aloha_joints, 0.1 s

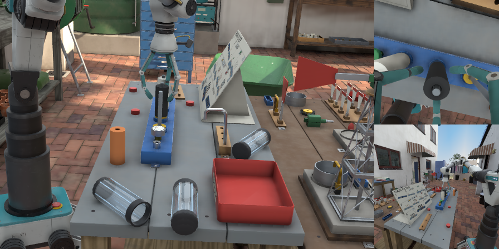R joints -4 122 -3 119 -67 64 -24, 395 -357 126, 0 1 -100, -64 -77 -1, 59, tips 0 -36 199, 31 18 199, -31 18 199. Torso joints 282. Base. Camera -129 -1680 574, 40 85 -36, 91 -40 6
[-0.077, 2.124, -0.048, 2.078, -1.166, 1.111, -0.427, 0.34, 0.000, -0.036, 0.199, 0.031, 0.018, 0.199, -0.031, 0.018, 0.199, 0.282, 0.000, 0.000, 0.000]

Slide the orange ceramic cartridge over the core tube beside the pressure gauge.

[-0.034, 2.136, -0.049, 2.074, -1.133, 1.144, -0.443, 0.34, 0.000, -0.036, 0.199, 0.031, 0.018, 0.199, -0.031, 0.018, 0.199, 0.281, 0.000, 0.000, 0.000]
